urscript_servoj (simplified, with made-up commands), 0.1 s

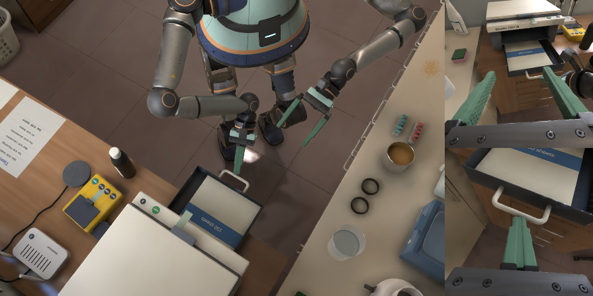R joints 77 35 -120 116 -156 94 133, 446 -231 29, 61 -41 -67, -56 -83 0, 0. L joints 68 38 -83 114 -135 27 32, 465 -62 216, 42 -82 -38, -88 -47 5, 80. Torso joints 322. Camera 907 -386 1281, -40 10 -91, 34 94 -5
right: servoj([1.3425, 0.6058, -2.0977, 2.0169, -2.7274, 1.6345, 2.3279])
right: rq_move(255)
left: servoj([1.1890, 0.6576, -1.4402, 1.9980, -2.3560, 0.4659, 0.5592])
left: rq_move(0)
set_torso([0.322])

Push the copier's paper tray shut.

right: servoj([1.3630, 0.6556, -2.1031, 1.9887, -2.7374, 1.5703, 2.2877])
right: rq_move(254)
left: servoj([1.1896, 0.6562, -1.4409, 1.9960, -2.3548, 0.4659, 0.5588])
